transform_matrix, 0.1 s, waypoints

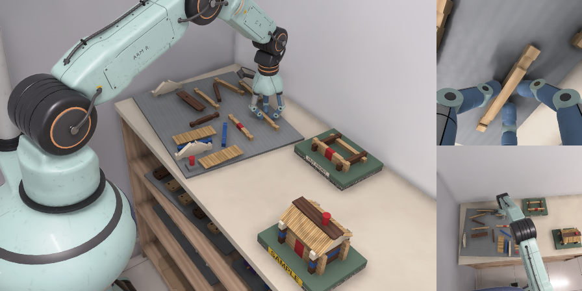R 623 143 29, 4 0 -100, 100 -9 4, 23, tips 0 -19 147, 16 10 147, -17 10 146. Base. Camera -150 -731 828, 44 65 -63, 83 -56 0
matrix: 0.090 0.995 0.041 0.623 0.996 -0.091 0.000 0.143 0.004 0.041 -0.999 0.029; gripper: 0.023; thumb: 0.000 -0.019 0.147; index: 0.016 0.010 0.147; middle: -0.017 0.010 0.146
base: 0.000 0.000 0.000

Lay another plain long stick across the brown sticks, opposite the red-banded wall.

matrix: 0.090 0.995 0.033 0.623 0.996 -0.090 -0.002 0.143 0.001 0.033 -0.999 0.028; gripper: 0.022; index: 0.017 0.010 0.147; middle: -0.016 0.010 0.146
